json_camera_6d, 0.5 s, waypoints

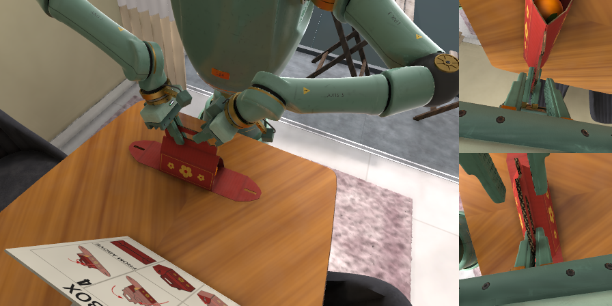R -122 -38 710, 26 71 66, -39 70 -60, 4. L -62 -47 661, -63 26 73, -43 68 -60, 29. Camera 1386, 6 -64 -77
{"right": {"position": [-0.122, -0.038, 0.710], "rotation": [0.886, 0.099, -0.454, -0.386, 0.699, -0.601], "gripper": 0.004}, "left": {"position": [-0.062, -0.047, 0.661], "rotation": [0.651, 0.690, 0.317, -0.425, 0.676, -0.601], "gripper": 0.029}}

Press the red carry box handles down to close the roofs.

{"right": {"position": [-0.123, -0.033, 0.717], "rotation": [0.885, 0.098, -0.454, -0.386, 0.699, -0.602], "gripper": 0.005}, "left": {"position": [-0.005, -0.022, 0.652], "rotation": [0.756, 0.624, 0.199, -0.405, 0.684, -0.606], "gripper": 0.029}}
